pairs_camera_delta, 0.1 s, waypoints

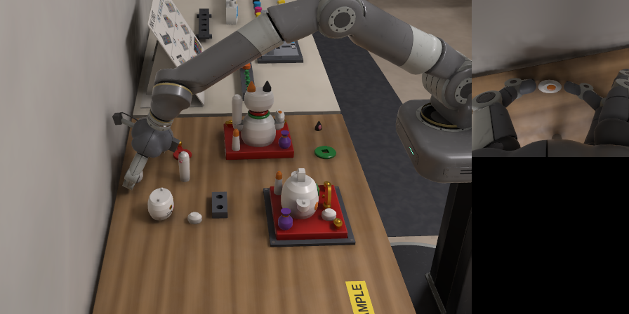R -251 41 1570, -40 69 60, 20 -57 79, 49, tips 0 -38 159, 30 123 159, 0 35 161, -30 122 159. Base. Camera 904, 0 -84 -54

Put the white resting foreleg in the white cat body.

position x=+0 y=+5 z=+3 rotation rx=+0.1 ry=-0.7 rz=-0.2 grip=-1 thumb thumb_x=+0 thumb_y=+2 thumb_z=-1 index index_x=+0 index_y=+2 index_z=-2 middle middle_x=+0 middle_y=-2 middle_z=+0 ring ring_x=+0 ring_y=+4 ring_z=-4
